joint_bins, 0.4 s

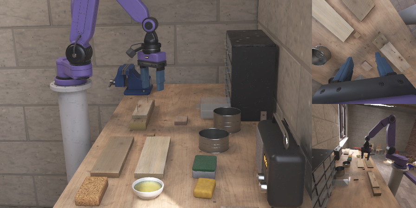R joints 54 -50 9 131 0 40 -59, 344 -129 180, 0 0 -100, -82 57 0, 60. Camera 528 -1552 565, -12 95 -30, 99 11 -4

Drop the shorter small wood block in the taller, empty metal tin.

125 161 171 143 129 69 39 163
